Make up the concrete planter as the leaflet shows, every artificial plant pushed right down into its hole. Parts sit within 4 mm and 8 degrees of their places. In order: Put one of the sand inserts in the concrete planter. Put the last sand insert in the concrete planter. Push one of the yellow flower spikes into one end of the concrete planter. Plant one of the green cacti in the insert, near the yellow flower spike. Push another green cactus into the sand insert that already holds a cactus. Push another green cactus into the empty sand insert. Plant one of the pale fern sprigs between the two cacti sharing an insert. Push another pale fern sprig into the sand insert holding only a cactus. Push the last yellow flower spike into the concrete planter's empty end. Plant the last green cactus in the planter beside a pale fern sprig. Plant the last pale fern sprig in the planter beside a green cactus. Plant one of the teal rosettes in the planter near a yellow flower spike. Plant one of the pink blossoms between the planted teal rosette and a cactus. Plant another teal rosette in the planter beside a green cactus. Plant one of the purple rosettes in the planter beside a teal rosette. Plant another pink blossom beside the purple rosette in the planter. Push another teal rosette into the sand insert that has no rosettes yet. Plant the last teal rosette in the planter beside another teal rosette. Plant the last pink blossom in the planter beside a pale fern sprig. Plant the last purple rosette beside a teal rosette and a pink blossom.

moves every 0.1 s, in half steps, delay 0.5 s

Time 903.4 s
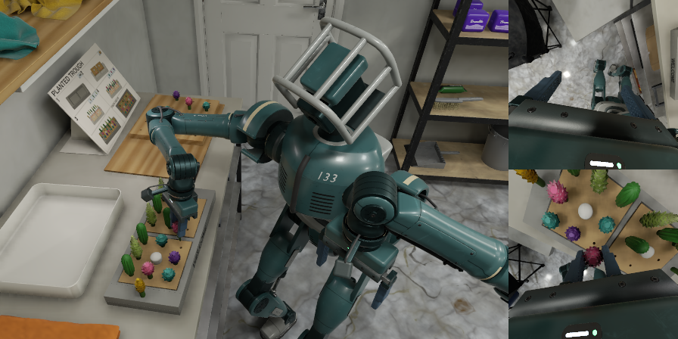C541 R451711424485598490441499581032e432671499 L546653350500600499430500571110e612632336

R499516499501500499500
R499522499
R500524500
R500526500
R500526500
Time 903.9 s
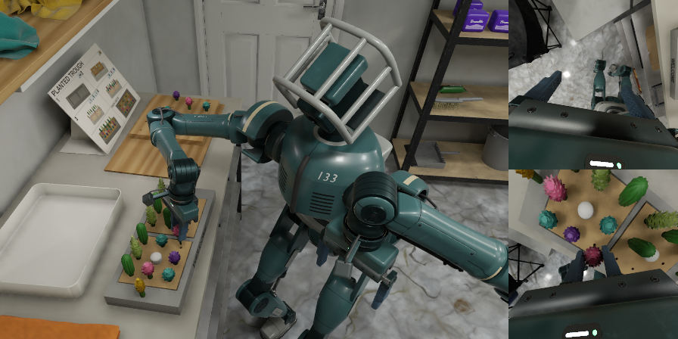C541 R451713424485598489440500580032e432672499 L546653350500600499430500571110e612632336

R500524500
R500520500
R501512501
hold
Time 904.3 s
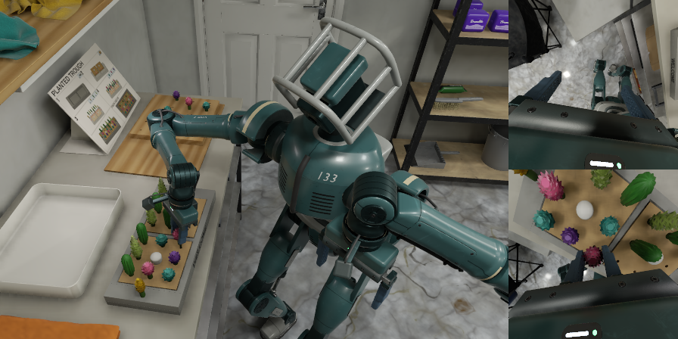C541 R450717424486599490440499580032e432674499 L546653350500600499430500571110e612632336

hold
R500506500501500499510
hold
hold
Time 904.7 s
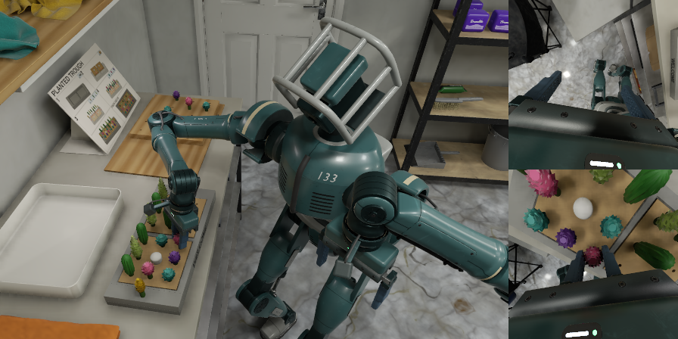C541 R450722424486598490440500580032e433676500 L546653350500600499430500571110e612632336

hold
R500488500
R500470500
R499444501
